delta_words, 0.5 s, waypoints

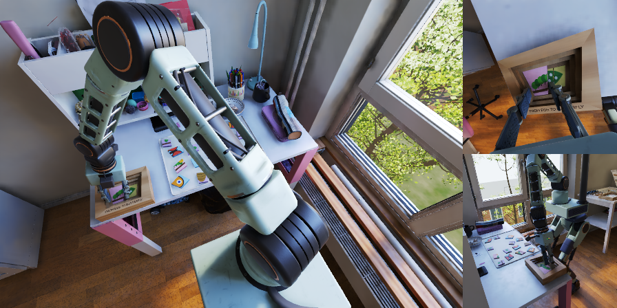R -412 681 296, -21 97 -11, 91 24 34, 47. Base. Head -22 55. Camera 729, 0 82 57, 100 0 0

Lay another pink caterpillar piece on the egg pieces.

R up 14 tipaway 0 B500500500
